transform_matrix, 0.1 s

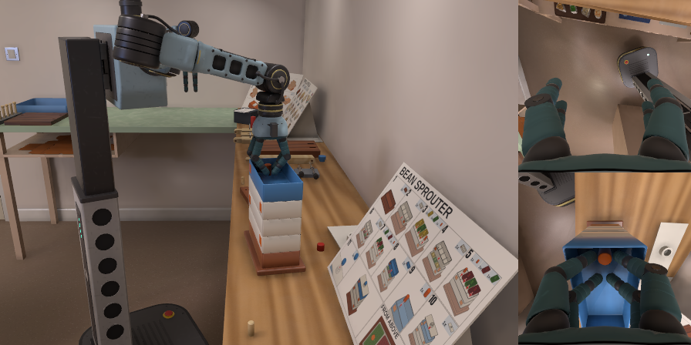R 239 -496 206, 0 0 -100, 95 -32 0, 21, tips 19 -18 131, 19 19 131, -19 10 130, -19 -11 130. L 342 309 302, 0 0 -100, -34 -94 0, 112, tips 19 66 131, 19 -66 131, -19 -66 131, -19 66 131. Base. Camera -284 -1367 543, 47 82 -32, 87 -49 1
right matrix: 0.323 0.946 -0.001 0.239 0.946 -0.323 -0.003 -0.496 -0.003 0.000 -1.000 0.206; gripper: 0.021; thumb: 0.019 -0.018 0.131; index: 0.019 0.019 0.131; middle: -0.019 0.010 0.130; ring: -0.019 -0.011 0.130
left matrix: 0.940 -0.340 0.003 0.342 -0.340 -0.940 0.003 0.309 0.002 -0.004 -1.000 0.302; gripper: 0.112; thumb: 0.019 0.066 0.131; index: 0.019 -0.066 0.131; middle: -0.019 -0.066 0.131; ring: -0.019 0.066 0.131
base: 0.000 0.000 0.000

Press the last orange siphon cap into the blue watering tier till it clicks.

right matrix: 0.323 0.947 -0.002 0.239 0.947 -0.323 -0.004 -0.497 -0.004 0.000 -1.000 0.221; gripper: 0.032; thumb: 0.019 -0.022 0.131; index: 0.019 0.023 0.131; middle: -0.019 0.022 0.131; ring: -0.019 -0.021 0.131
